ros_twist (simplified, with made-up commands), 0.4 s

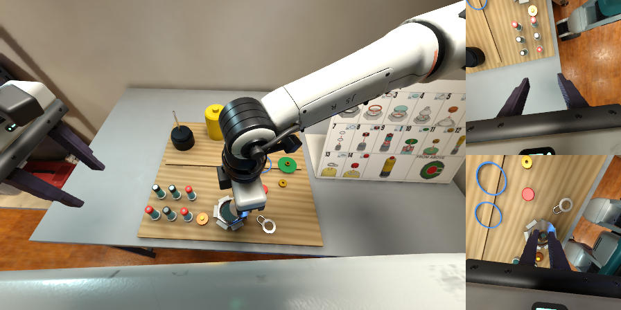R 299 -27 897, 0 -1 -100, -99 -16 0, 21. L 300 265 1024, 0 0 -100, -99 14 0, 63. Base. Head -2 55. Camera 142 -2 1323, 57 -2 -82, -4 -100 0

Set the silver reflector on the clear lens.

right_twist: {linear: {x: 0.004, y: 0.061, z: -0.047}, angular: {x: 0.00, y: 0.01, z: 0.00}}
right_gripper: {position: 0.012}
left_twist: {linear: {x: 0.000, y: 0.000, z: 0.000}, angular: {x: 0.00, y: 0.00, z: 0.00}}
left_gripper: {position: 0.063}
cmd_vel: {linear: {x: 0.000, y: 0.000}, angular: {z: 0.000}}
head: {pan: 0.00, tilt: 0.00}
